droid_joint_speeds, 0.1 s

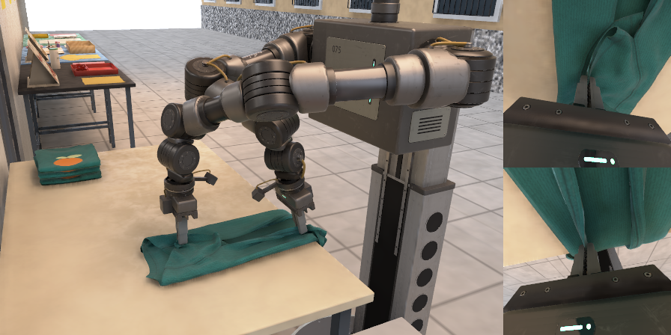R joints 82 -7 -111 112 -66 -1 29, 264 20 29, -28 1 -96, -3 -100 0, 3. L joints 89 -16 -121 56 -63 16 -16, 555 -50 34, 0 0 -100, 3 100 0, 3. Torso joints 750. Base. Camera 831 863 583, -42 -83 -36, -90 45 1

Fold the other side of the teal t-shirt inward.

[0.00, 0.08, -0.01, 0.06, 0.01, -0.03, -0.01, 0.87, -0.02, -0.10, -0.04, -0.16, 0.00, 0.07, -0.04, 0.87, 0.000, 0.000, 0.000, 0.00]
